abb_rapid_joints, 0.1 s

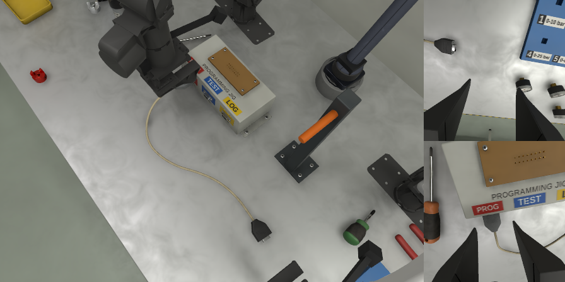R joints 19 13 98 72 87 14, 313 -191 889, -6 4 -100, -8 100 4, 59. L joints 1 24 77 79 90 1, 397 293 914, 0 -1 -100, 0 100 -1, 75. Camera 506 161 1487, -23 -28 -93, -82 57 3
T_ROB_R: MoveAbsJ [19.1,12.7,98.4,71.5,87.0,14.3], vmax, fine, tool0;
T_ROB_R: g_MoveTo 59.0;
T_ROB_L: MoveAbsJ [0.9,24.3,76.5,79.1,89.7,0.6], vmax, fine, tool0;
T_ROB_L: g_MoveTo 75.0;

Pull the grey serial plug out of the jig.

T_ROB_R: MoveAbsJ [19.1,12.7,99.1,71.0,87.0,14.3], vmax, fine, tool0;
